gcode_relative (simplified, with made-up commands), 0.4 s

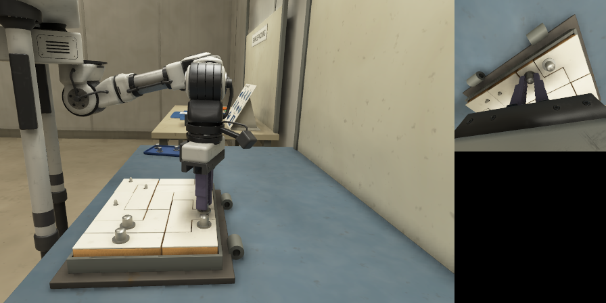R 432 -515 80, 0 0 -100, -64 -76 0, 16. Base. Camera 243 -1010 316, 42 87 -25, 91 -42 3

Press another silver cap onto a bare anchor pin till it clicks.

G91 G1 X0.2 Y-0.1 Z-9.0 A0.0 B0.0 C0.0 S0.0
